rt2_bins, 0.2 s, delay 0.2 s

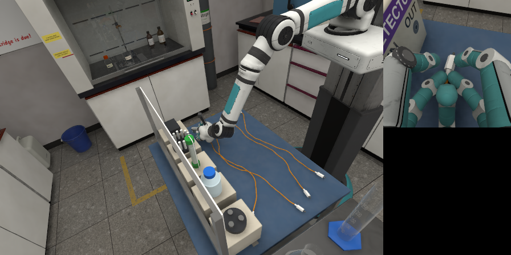R 723 -65 35, 37 -71 -60, -74 16 -65, 23, tips 0 -28 146, 27 -9 147, 5 7 147, 12 -17 93, -7 -3 147. Base. Camera 799 718 775, -4 -75 -66, -96 20 -18

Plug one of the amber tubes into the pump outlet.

0 128 128 128 128 128 128 243 128 128 128 128 128 128 128 128 128 128 128 128 128 128 128 128 128 128
